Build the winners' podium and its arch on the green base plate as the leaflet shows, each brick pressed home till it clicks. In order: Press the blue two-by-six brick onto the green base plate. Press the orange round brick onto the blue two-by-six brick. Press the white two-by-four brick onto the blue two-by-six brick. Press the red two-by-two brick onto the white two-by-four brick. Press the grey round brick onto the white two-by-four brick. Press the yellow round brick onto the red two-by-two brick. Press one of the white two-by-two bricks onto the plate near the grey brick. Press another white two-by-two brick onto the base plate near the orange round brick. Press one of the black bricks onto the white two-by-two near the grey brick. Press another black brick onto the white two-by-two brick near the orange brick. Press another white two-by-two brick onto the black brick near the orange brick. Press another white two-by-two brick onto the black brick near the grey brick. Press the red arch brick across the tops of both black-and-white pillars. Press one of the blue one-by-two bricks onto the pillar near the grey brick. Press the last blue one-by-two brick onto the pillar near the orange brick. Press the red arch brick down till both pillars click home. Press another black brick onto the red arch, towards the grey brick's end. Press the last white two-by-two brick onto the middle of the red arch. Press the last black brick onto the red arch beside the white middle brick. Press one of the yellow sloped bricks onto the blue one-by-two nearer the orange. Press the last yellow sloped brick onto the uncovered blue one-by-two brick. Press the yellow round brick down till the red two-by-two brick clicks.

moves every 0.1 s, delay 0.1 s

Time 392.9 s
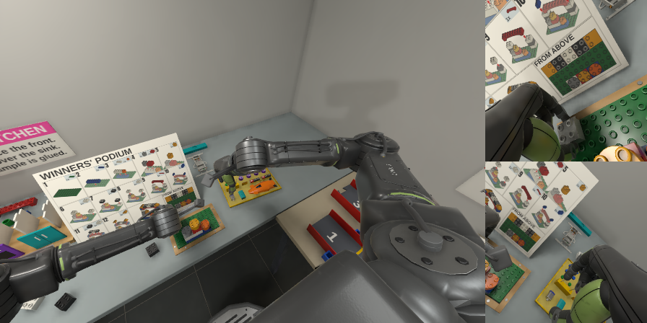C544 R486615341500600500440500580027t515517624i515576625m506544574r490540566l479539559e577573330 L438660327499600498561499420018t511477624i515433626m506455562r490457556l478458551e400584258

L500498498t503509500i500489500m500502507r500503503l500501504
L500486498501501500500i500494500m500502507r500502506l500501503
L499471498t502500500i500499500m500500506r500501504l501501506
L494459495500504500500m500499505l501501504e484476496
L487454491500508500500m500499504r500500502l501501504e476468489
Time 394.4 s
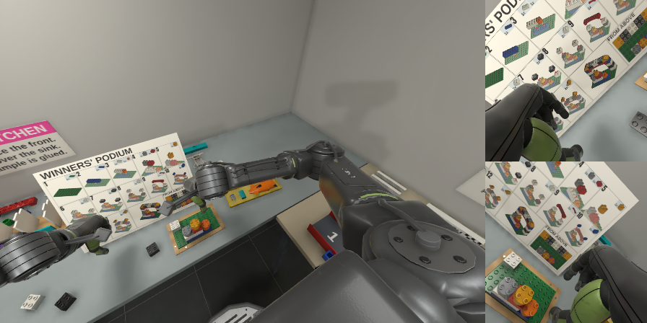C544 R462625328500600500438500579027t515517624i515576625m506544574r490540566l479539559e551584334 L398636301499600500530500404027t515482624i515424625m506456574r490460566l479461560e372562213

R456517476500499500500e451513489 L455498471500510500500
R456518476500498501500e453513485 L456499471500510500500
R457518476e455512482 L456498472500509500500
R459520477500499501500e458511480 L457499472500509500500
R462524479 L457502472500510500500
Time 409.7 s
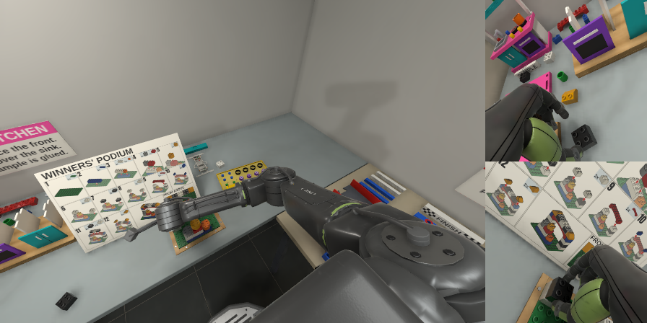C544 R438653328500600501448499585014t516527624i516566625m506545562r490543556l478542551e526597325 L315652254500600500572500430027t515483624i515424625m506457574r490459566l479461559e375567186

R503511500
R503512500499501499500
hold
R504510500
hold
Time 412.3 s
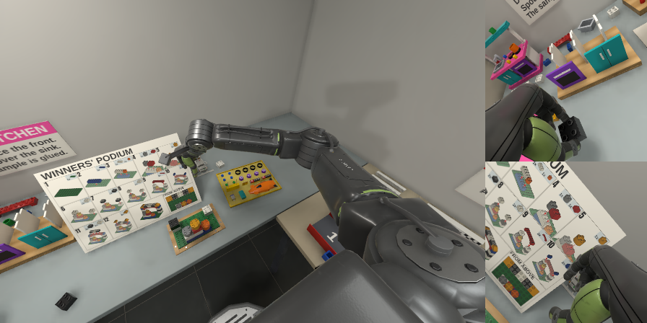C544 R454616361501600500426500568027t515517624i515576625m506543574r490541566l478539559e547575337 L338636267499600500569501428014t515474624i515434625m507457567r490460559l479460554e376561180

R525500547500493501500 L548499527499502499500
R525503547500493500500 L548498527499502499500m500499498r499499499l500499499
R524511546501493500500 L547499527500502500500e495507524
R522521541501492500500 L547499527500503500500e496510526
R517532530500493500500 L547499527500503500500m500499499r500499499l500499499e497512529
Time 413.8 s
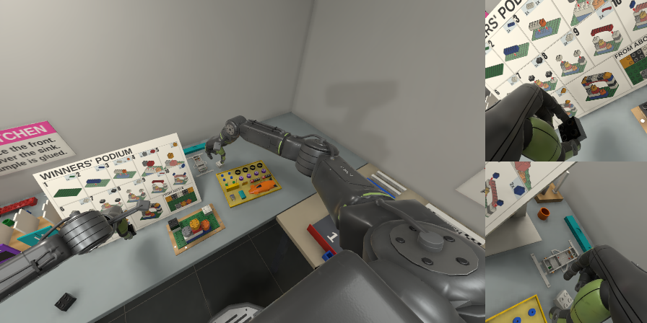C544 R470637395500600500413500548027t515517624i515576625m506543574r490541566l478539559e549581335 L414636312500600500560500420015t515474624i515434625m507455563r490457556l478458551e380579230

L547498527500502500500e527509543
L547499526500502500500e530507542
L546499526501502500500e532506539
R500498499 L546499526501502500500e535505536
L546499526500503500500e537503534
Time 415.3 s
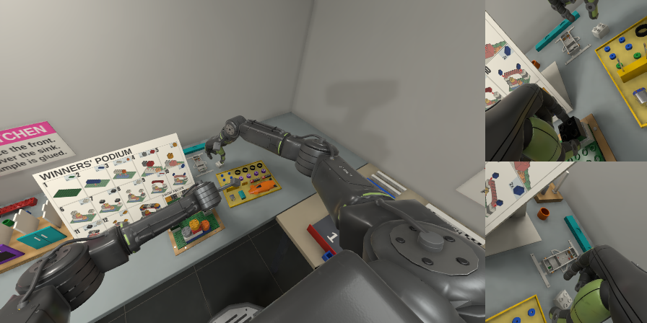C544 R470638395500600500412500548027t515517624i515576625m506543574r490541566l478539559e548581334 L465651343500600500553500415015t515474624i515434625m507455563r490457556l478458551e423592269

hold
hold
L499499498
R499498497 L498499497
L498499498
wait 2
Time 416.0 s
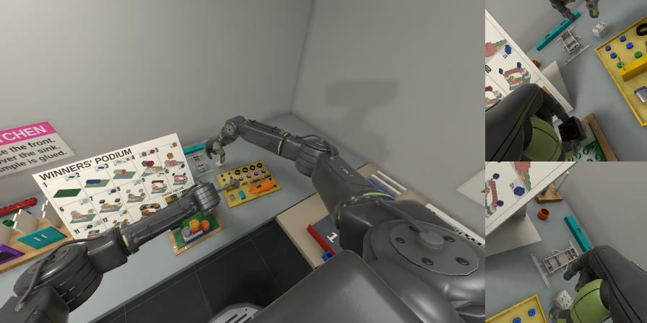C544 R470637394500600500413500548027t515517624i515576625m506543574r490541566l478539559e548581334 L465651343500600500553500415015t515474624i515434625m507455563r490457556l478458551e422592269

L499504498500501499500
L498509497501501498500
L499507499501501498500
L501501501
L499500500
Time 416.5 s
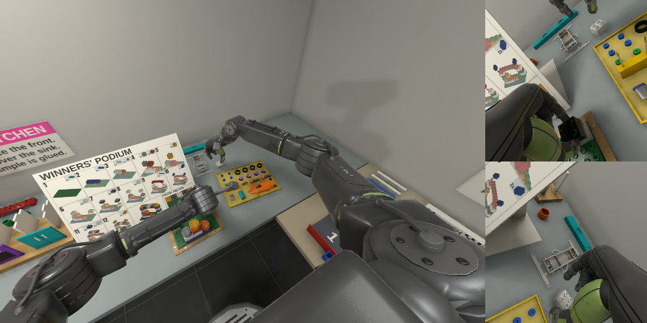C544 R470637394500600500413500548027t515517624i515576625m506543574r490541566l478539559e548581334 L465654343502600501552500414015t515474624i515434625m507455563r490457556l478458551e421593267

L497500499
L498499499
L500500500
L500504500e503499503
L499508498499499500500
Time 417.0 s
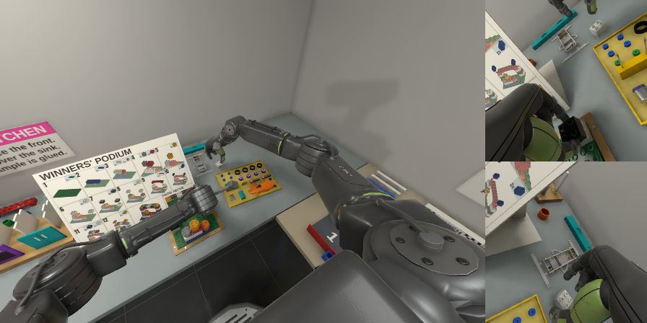C544 R470637394500600500413500548027t515517624i515576625m506543574r490541566l478539559e548581334 L464654343502600500552499414015t515474624i515435625m507455562r490457556l478458551e422593268

L498510498
L498510498
hold
L498510497499500500500
hold
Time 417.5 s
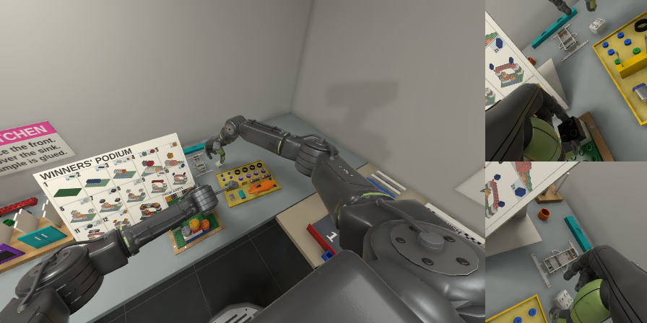C544 R470637395500600500413500548027t515517624i515576625m506543574r490541566l478539559e548581335 L464655344502600500552499415015t515475624i515435625m507455562r490457556l478458551e422593269

hold
L499505498t503470490i505528489
L500501498500500500500t501489498i502510498
L500500498t500501500i500499500
Lt500503500i499497500
Lt500504500i500495500
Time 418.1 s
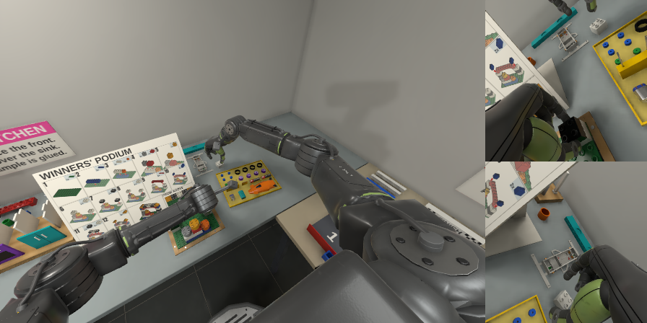C544 R470637395500600500413500548027t515517624i515576625m506543574r490541566l478539559e548581334 L464655343502600500552499415017t515476625i516434625m507455562r490457556l478458551e422593268

L500497498t500508499i500490500m500501505r500500503l501502503
L500486498t500506500m500502507r500501504l501503504
L499474497501501500500t500503500i500496500m500501508r500502507l500501504
L496464492500507500500t500499500m500500506r500501504l500501502e481483500
L491459484500513501500m500500504r500500504l500500502e469478495
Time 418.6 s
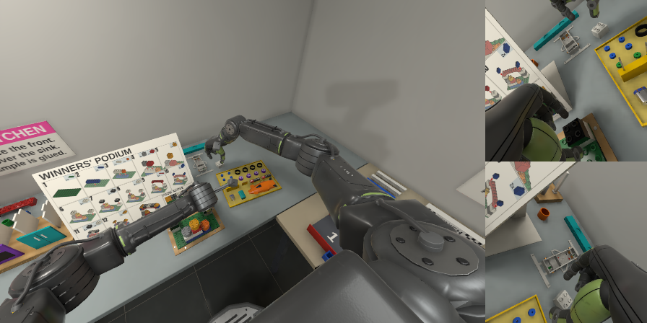C544 R470637394500600500413500548027t515517624i515576625m506543574r490541566l478539559e548581334 L464650343502600501552499414029t515484624i515424625m507457569r490459560l478460555e420591268

L486459477500516501500m500500503r500500502
L483462472499517500500r500500502l500500502
L482464469499517500500r500500502
L482465468500518500500l500500502
L481466467500518500500r500501501e463477472
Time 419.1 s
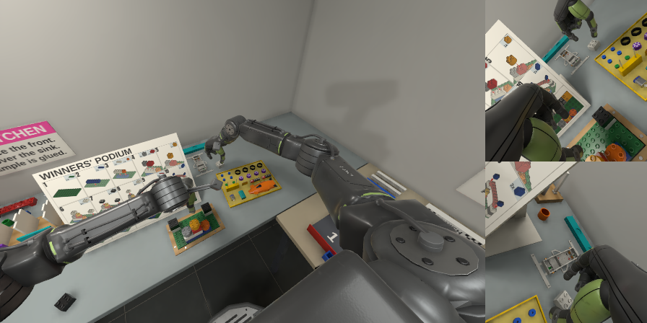C544 R470637394500600500413500548027t515517624i515576625m506543574r490541566l478539559e548581334 L457629331501600500526500403027t515483624i515425625m507457574r490459565l478460557e401581261

L481467467500517500500l501500501
L481466467499517500500
L481467467499517500500l501500501
L481468469500516500500l500501501
L483471471500515500500
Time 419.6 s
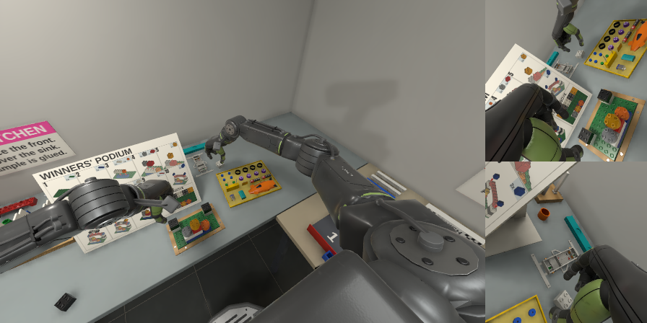C544 R470637394500600500413500548027t515517624i515576625m506543574r490541566l478539559e549581334 L447611314500600500493500400027t515483624i515425625m507457574r490460566l479460559e383569243

L487476477499512500500
L490482483499509500500
L495490491
L499497497500501500500
hold
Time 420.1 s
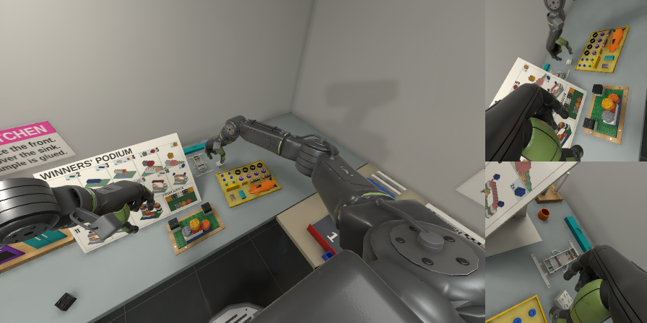C544 R470637395500600500413500548027t515517624i515576625m506543574r490541566l478539559e549581335 L440600303500600500474500403027t515482624i515425625m507457574r490460566l478461560e376562231

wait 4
L501499499
hold
hold
hold
B502502497
B507508490
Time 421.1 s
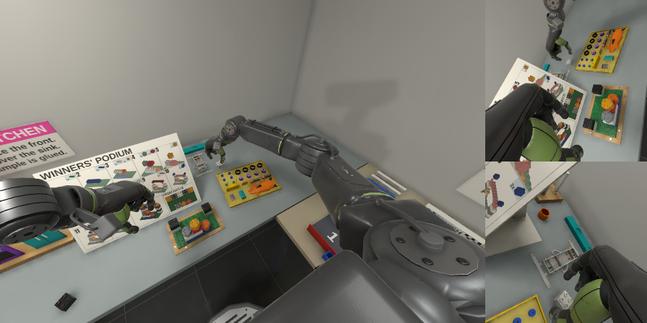C544 R470637395500600500413500548027t515517624i515576625m506543574r490541566l478539559e548581335 L440600303500600500474500403027t515482624i515425625m507457574r490460566l478461560e376562230

B514517479
B522525469
B530532459
B536538451
B540543445
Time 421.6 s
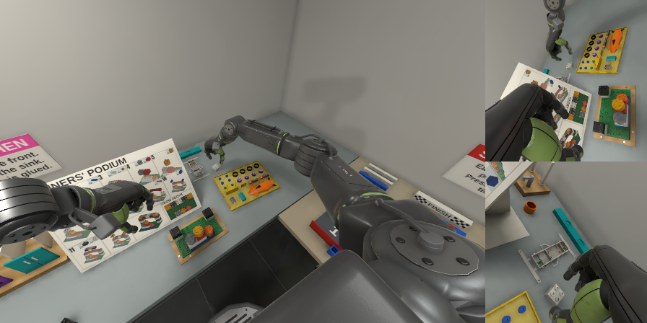C544 R469637395500600500413500548027t515517624i515576625m506543574r490541566l478539559e547581336 L439600304500600500474500403027t515482624i515425625m507457574r490460566l478461560e377562228

B543545441
B545547438
B545547438
B543545440
B540542444
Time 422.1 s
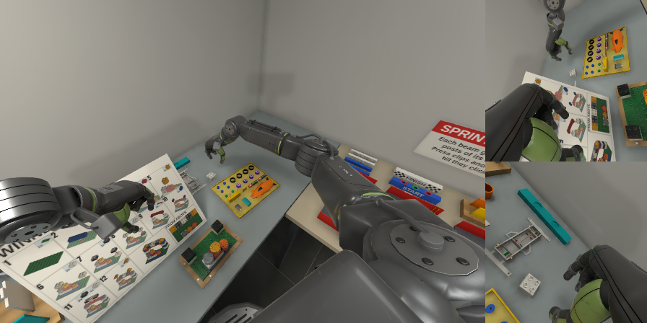C544 R470637395500600500413500548027t515517624i515576625m506543574r490541566l478539559e550581335 L440600303500600500474500403027t515482624i515425625m507457574r490460566l478461560e380562227

B536538449
B531533457
B524526466
B517519476
B509510486
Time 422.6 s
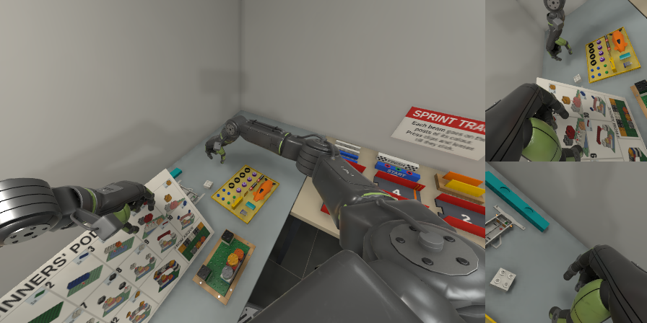C544 R471637394501600500413500548027t515517624i515576625m506543574r490541566l478539559e551581334 L441600303500600500474500403027t515482624i515425625m507457574r490460566l478461560e379562229

hold
hold
hold
hold
hold
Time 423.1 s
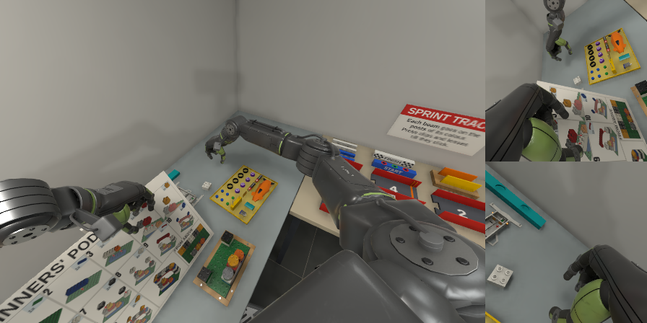C544 R470637395500600500413500548027t515517624i515576625m506543574r490541566l478539559e548581335 L440600303500600500474500403027t515482624i515425625m507457574r490460566l478461560e375562231

hold
hold
hold
hold
hold
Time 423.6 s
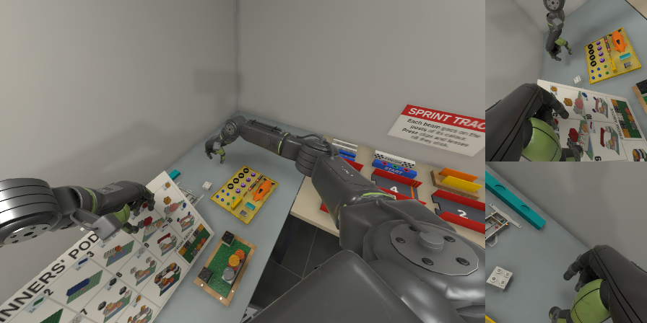C544 R470637395500600500413500548027t515517624i515576625m506543574r490541566l478539559e549581335 L440600303500600500474500403027t515482624i515425625m507457574r490460566l478461560e376562231

R495503490500498500500 L499485498
R489507480500496500500 L495471497500501500500
R485511471500495500500 L485463492500502500500
R483513466500494500500 L475461487500502500500
R482516465500493500500 L464469483500502500500
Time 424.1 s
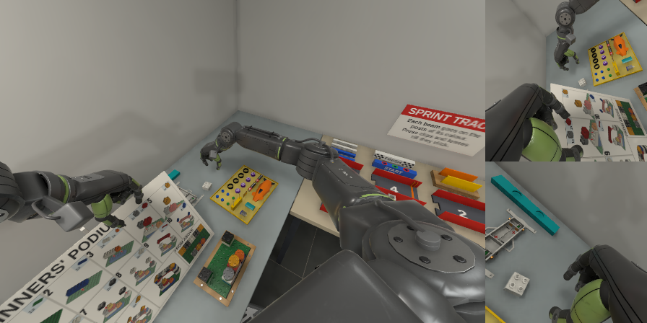C544 R465641385500600500410500543027t515517624i515576625m506543574r490541566l478539559e549583333 L436588301500600500472500404027t515482624i515425625m507457574r490460566l478461560e375557228

R484516470500494501500 L455481480500502500500
R490518481500496501500 L451491479500502499500
R496517492 L451497478500502499500
R500511498 L451499479500503500500
L452499479e502498462
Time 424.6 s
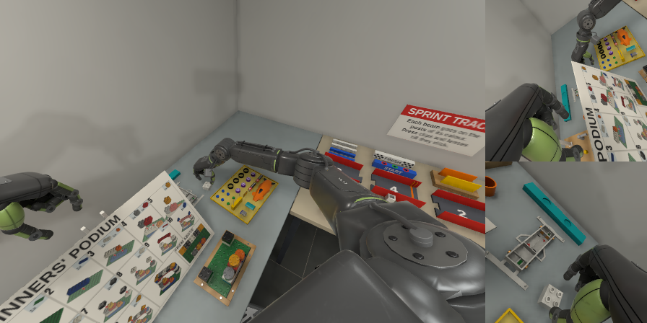C544 R460651376500600500407500536027t515517624i515576625m506543574r490541566l478539559e548589331 L411581291501600500469500405027t515482624i515425625m507457574r490460566l478461560e372555205

R502499500 L452499479500502501500e504498467
L452499479500502501500e504499472
L451499479500502500500e505499477
L451499479500502500500
L451500479500503501500
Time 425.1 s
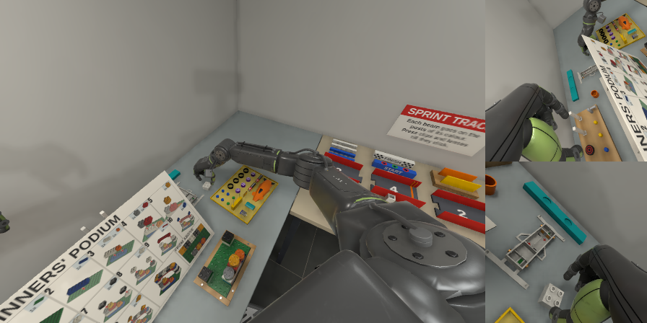C544 R460651376500600500407499536027t515517624i515576625m506543574r490541566l478539559e548590331 L383581279501600500466501406027t515482624i515425625m507457574r490460566l478461560e374555187

L453503479
L455512481500502500500
L460522483500502500500
L470535487500502501500
L481545491500502501500
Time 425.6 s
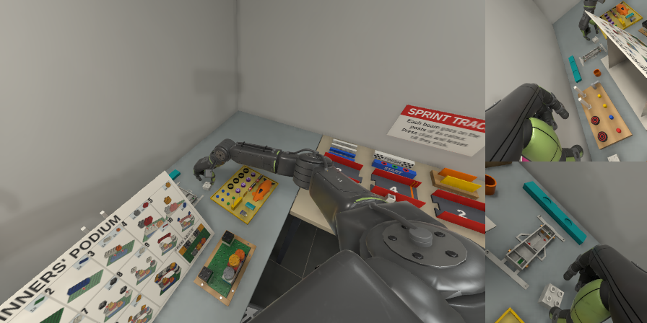C544 R460651376500600500407500536027t515517624i515576625m506543574r490541566l478539559e548590331 L358589269501600500462501408027t515482624i515425625m507457574r490460566l478461560e375555181

L491550496500502501500
L498552499500502501500
L501553500500502501500
L501553500500502500500
L502552500500502500500e498512510
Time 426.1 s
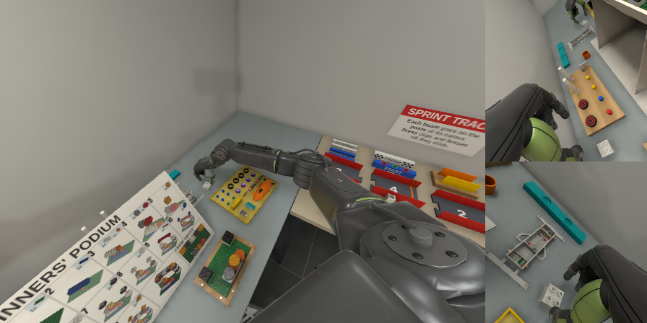C544 R460651376500600500407500536027t515517624i515576625m506543574r490541566l478539559e548590331 L354618267500600500458500409027t515482624i515425625m507457574r490460566l478461560e376560181

L501552500e498511511
L501551501501502501500
L501547500
L502538500500501500500
L501527500
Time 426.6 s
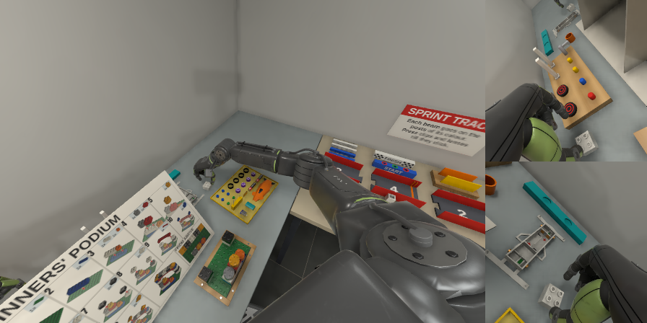C544 R460651376500600500407500536027t515517624i515576625m506543574r490541566l478539559e548589331 L354646267500600500455500411027t515482624i515425625m507457574r490460566l478461560e375567187

L501513500
hold
hold
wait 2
R502499500 L502498500
L503498501
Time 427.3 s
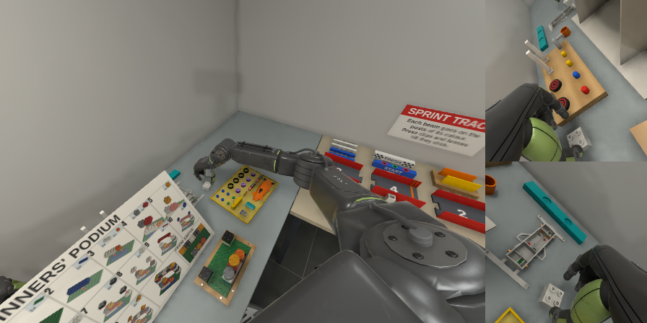C544 R460651376500600500407500536027t515517624i515576625m506543574r490541566l478539559e548589331 L354651267500600500455500411027t515482624i515425625m507457574r490460566l478461560e375571189

R502500500
R502500500
L501498499
hold
R501505500t500503500i500497500 L497499500
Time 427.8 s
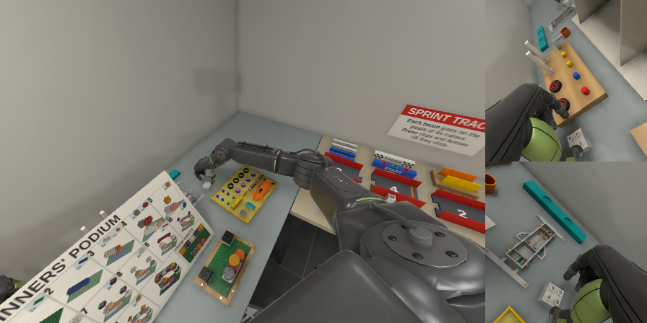C544 R460651376500600500407500536027t515517624i515576625m506543574r490541566l478539559e548589331 L355651267500600500455500411027t515482624i515425625m507457574r490460566l478461560e375571189

R501515500500501499500t500510499i501490499m500500498r500500498l501500499 L491501500
R500519500t500505500i500495500m500500501r500499500l501500500 L490502500
R500515500t500504500i500496500m500500501
R501507500t500502500i500497500r500500501l500500501
Rt500503500i500496500
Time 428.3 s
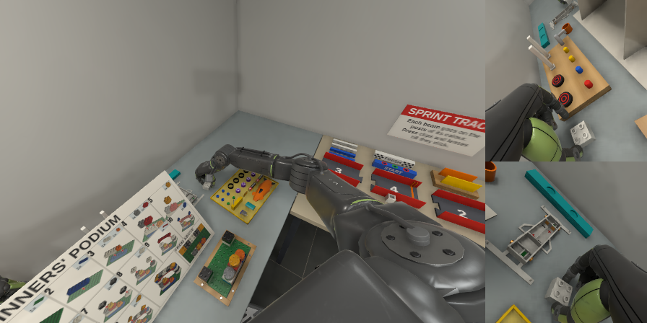C544 R460659376501600500407501537018t515524624i515570625m506543574r490540566l479539559e545592330 L351652267500600500455500411027t515482624i515425625m507457574r490460566l478461560e375572191

R502499499t500499500i500499500 L501498499500499501500
Rt501514497i502486496m500500498r500500499l500500499
Rt503528491i504473490m500500497r500500497l500500497 L501499500500500500500
Rt504538484i506465483m500500497l501500497 L502499500
Rt504536485m500500497r500500497
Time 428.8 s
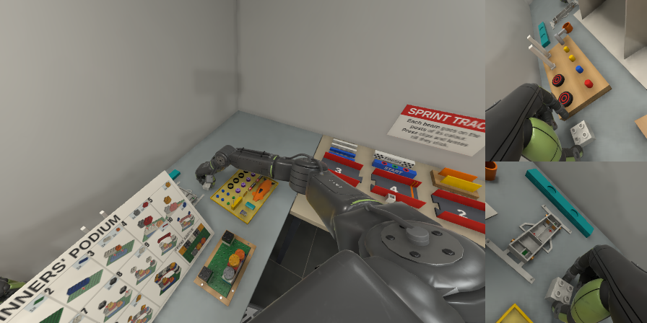C544 R460659376501600500407501537014t515526624i516567625m507543572r490540564l479539558e545593330 L351652267500600500455500411027t515482624i515425625m507457574r490460566l478461560e375572191

R501499499t504537484i506464483m500500497r500500497l501501498
Rm500500497l501500498
R501493499m500500497r500500497l500500498e500494503 L501506500t500497500i500502500
R501481500m500500497l500500498 L501519500t500489499i501510499m500500498r500499498l501499498
R497471495500496501500m500500497r500501497l500500498 L501523500t500496500i500504500m499500500r500499500l501500500
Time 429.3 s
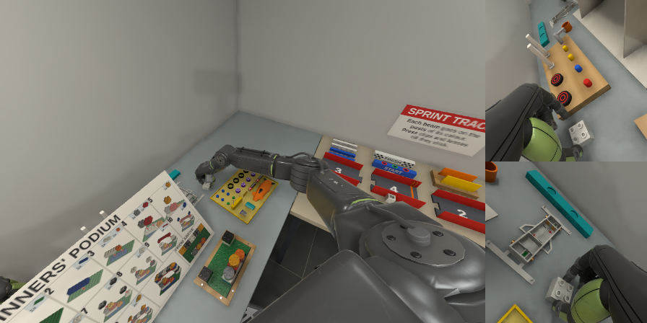C544 R460657376501600500407501537013t515527624i516567625m507543567r490540560l479540555e545592330 L351655268500600500455500411025t515481624i515426625m507457574r490460566l478461560e375573192

R491469485499490500500 L501516499t500497500i500503500r500500501
R486470477499485500500m500501498r500501498l500501498 L501506499t499498501i499502501m500500501
R483472474500484500500
R484477475500486500500 L501499500t500497500i500504500
R487482480499488500500m500501498r500501499l500501499 L501499500t501492498i501509498r500500499l500500499
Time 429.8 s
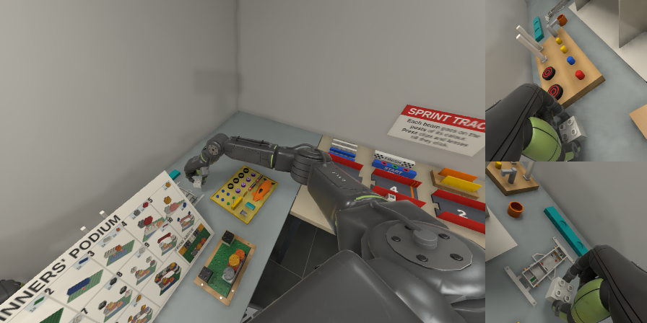C544 R453642366500600500401500516013t515527624i516567625m507544564r490541557l478541552e546586333 L351661267500600500455500411017t515475625i515431626m506457574r490460566l479461560e376577194

R492489487499492500500 L501492500t503477493i504523492m500500497r500500497l500500498
L501478500500499500500t504465485i506535484l500500497
Rr499501499 L503465501500494500500t504463484i506536483m500500497r500500497l501500497
L506458503500487500500t504463484i505536483m500500497r500500497
R502499499 L509456508500483500500m500500497r500500497l501499497
